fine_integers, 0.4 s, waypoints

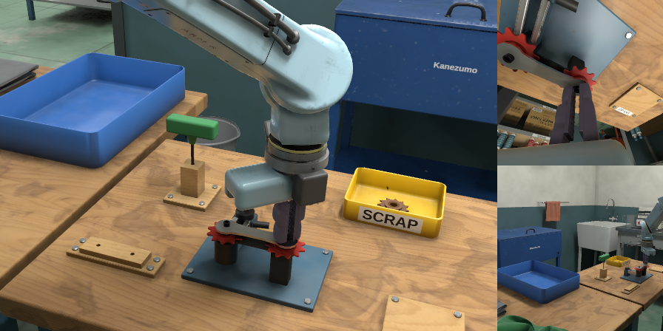R 524 -317 886, 0 0 -100, 70 -71 0, 6. Camera -14 -439 1272, 83 27 -48, 33 -94 4
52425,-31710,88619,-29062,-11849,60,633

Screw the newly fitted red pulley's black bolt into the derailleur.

52183,-31766,88630,-31255,3020,40,21
